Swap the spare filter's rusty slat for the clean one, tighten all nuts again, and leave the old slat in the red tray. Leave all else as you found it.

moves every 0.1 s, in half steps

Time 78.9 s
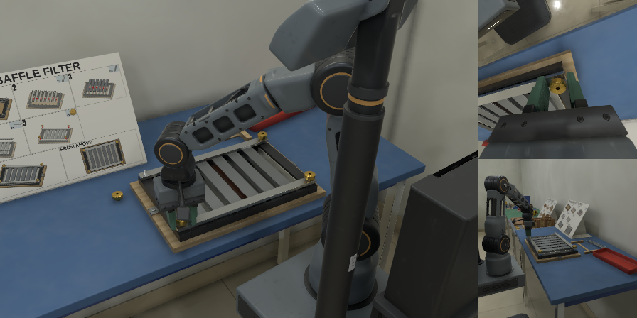C534 R469680458500600500403500476033e542590444

R500500500500610500500
R500500500500610500500
R500498500500612500500
R500500500502612501500
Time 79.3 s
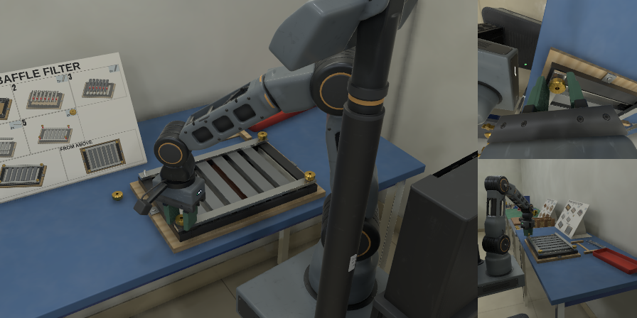C534 R469680458500600500417500556033e542590444

R500500500502612501500
R500500500500612500500
R500500500500610500500
R500500500501610498500
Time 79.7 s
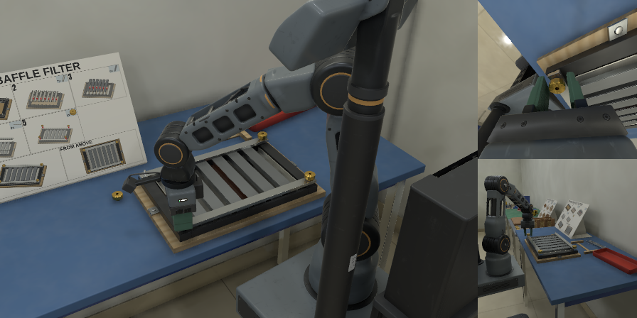C534 R469680458500600500487500599033e542590444

R500500500501612498500
R500500500502612501500
R502500501502612501500
R500500500500612500500
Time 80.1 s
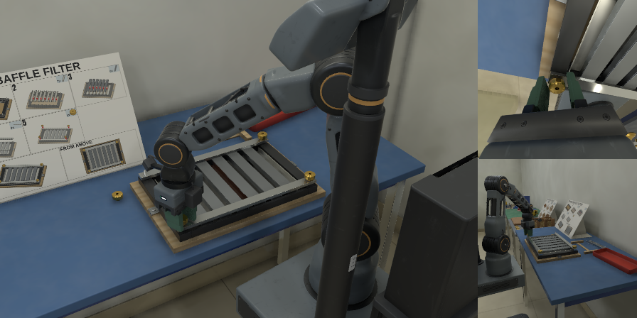C534 R469680458500600501558499582033e542590444

R500500500500612500500
R500500500502610501500
R500500500502610501500
R500500500500612500500
